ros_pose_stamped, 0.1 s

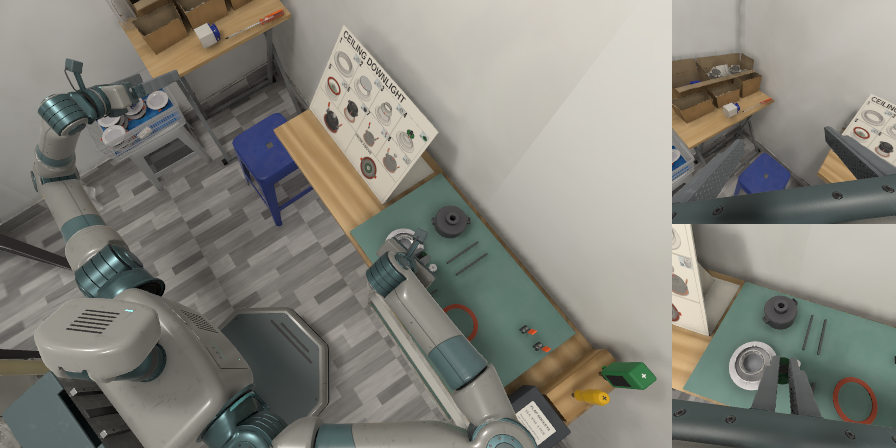R 609 -210 145, 53 -3 -85, -4 -100 0, 15. L 458 575 313, 83 24 -51, 45 -82 34, 128. Base. Camera 312 -281 1141, 20 27 -94, 69 -72 -6
right_pose: {position: {x: 0.6095, y: -0.2099, z: 0.1455}, orientation: {x: 0.961, y: -0.020, z: 0.276, w: 0.008}}
right_gripper: {position: 0.0150}
left_pose: {position: {x: 0.4575, y: 0.5749, z: 0.3129}, orientation: {x: 0.816, y: 0.297, z: 0.496, w: 0.031}}
left_gripper: {position: 0.1280}
base: {forward: 0.0000, left: 0.0000, turn_left: 0.000}

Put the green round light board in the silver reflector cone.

right_pose: {position: {x: 0.6248, y: -0.1586, z: 0.1356}, orientation: {x: 0.960, y: 0.000, z: 0.279, w: 0.000}}
right_gripper: {position: 0.0117}
left_pose: {position: {x: 0.4573, y: 0.5750, z: 0.3128}, orientation: {x: 0.815, y: 0.297, z: 0.496, w: 0.031}}
base: {forward: -0.0001, left: 0.0001, turn_left: 0.000}
